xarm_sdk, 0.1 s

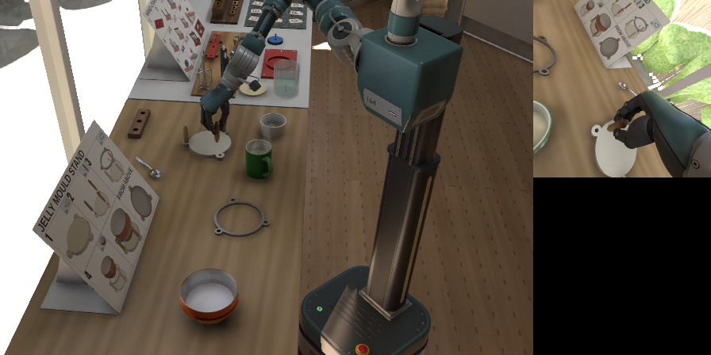R 342 -416 107, 1 -1 -100, 99 -13 1, 7, tips 14 33 125, 25 57 126, 6 54 125, -10 43 56, -22 42 51. Base. Camera 1177 898 1168, -48 -61 -63, -79 61 2
arm.set_servo_cartesian([341.7, -415.7, 107.4, 179.7, 0.3, 82.7])
arm.set_gripper_position(62)
arm.move_thumb(14.4, 33.5, 124.6)
arm.move_index(24.7, 57.5, 126.0)
arm.move_middle(6.4, 53.6, 124.8)
arm.move_ring(-10.2, 42.7, 56.0)
arm.move_little(-22.2, 41.6, 51.4)
base.move(0.0, 0.0, 0.0)

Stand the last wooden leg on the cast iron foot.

arm.set_servo_cartesian([339.3, -403.0, 91.0, 179.8, -0.3, 85.2])
arm.set_gripper_position(0)
arm.move_thumb(16.3, 42.1, 122.5)
arm.move_index(22.9, 50.5, 123.8)
arm.move_middle(6.2, 52.2, 123.3)
arm.move_ring(-10.3, 43.0, 55.8)
arm.move_little(-21.7, 41.2, 51.9)
